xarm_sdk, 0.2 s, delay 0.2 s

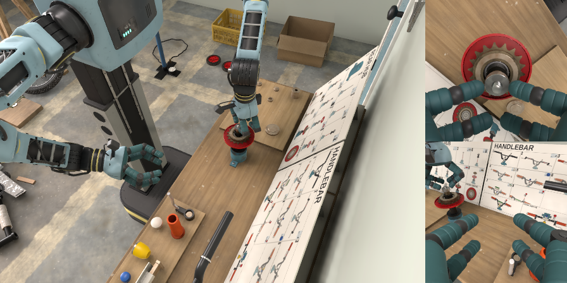R 320 -273 211, 82 47 -31, 50 -87 0, 39, tips 19 -28 131, 19 28 131, -19 28 131, -19 -28 131. L 453 -2 153, 0 -1 -100, -73 69 -1, 22, tips 19 19 109, 19 -19 109, -19 -11 105, -19 12 105. Base. Camera 706 -572 905, -33 51 -80, 88 48 -7
right.set_servo_cartesian([320.4, -272.7, 211.0, -179.4, -71.8, 29.2])
right.set_gripper_position(300)
right.move_thumb(18.6, -27.8, 131.0)
right.move_index(18.6, 27.8, 131.2)
right.move_middle(-18.6, 28.3, 131.2)
right.move_ring(-18.6, -28.0, 131.2)
left.set_servo_cartesian([453.5, -1.8, 152.9, -179.7, -0.1, -133.4])
left.set_gripper_position(170)
left.move_thumb(18.6, 19.4, 109.0)
left.move_index(18.6, -19.1, 109.3)
left.move_middle(-18.6, -11.1, 105.4)
left.move_ring(-18.6, 12.0, 105.3)
base.move(0.0, 0.0, 0.0)

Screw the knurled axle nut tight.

right.set_servo_cartesian([320.2, -272.4, 211.2, -179.5, -71.7, 29.2])
right.set_gripper_position(298)
right.move_thumb(18.6, -27.9, 131.0)
right.move_index(18.6, 27.9, 131.5)
right.move_middle(-18.6, 28.4, 131.3)
right.move_ring(-18.6, -28.6, 131.5)
left.set_servo_cartesian([437.7, 3.2, 152.1, -179.9, -0.6, -81.4])
left.set_gripper_position(245)
left.move_thumb(18.6, 24.1, 108.9)
left.move_index(18.6, -24.5, 109.2)
left.move_middle(-18.6, -23.6, 108.9)
left.move_ring(-18.6, 23.1, 108.8)
base.move(0.0, -0.1, 0.0)
